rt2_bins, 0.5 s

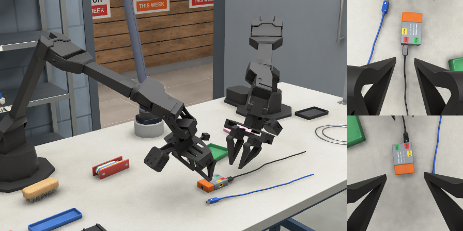R 436 -99 54, -6 40 -92, 100 2 -5, 66. L 435 25 49, 4 -40 -91, -100 -7 -1, 32. Camera 1316 -725 594, -80 50 -33, 54 84 -2

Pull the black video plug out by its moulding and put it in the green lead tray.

0 128 131 123 130 123 131 0 128 123 120 124 131 129 131
